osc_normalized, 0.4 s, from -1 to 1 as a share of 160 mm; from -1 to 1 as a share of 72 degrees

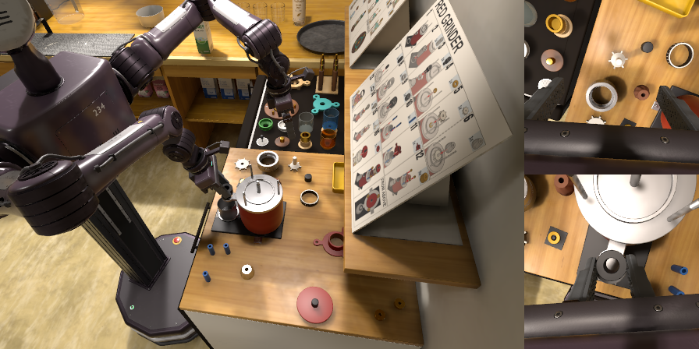R 401 101 141, 31 22 -92, 57 -82 0, 33. L 491 367 196, 15 9 -98, 50 -87 0, 110. Base. Camera 777 -353 856, -32 57 -76, 91 41 -7

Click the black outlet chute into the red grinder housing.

[-0.010, 0.017, 0.001, 0.000, 0.000, 0.000, 1.00, 0.000, 0.000, 0.000, 0.000, 0.000, 0.000, -1.00, 0.000, 0.000, 0.000]
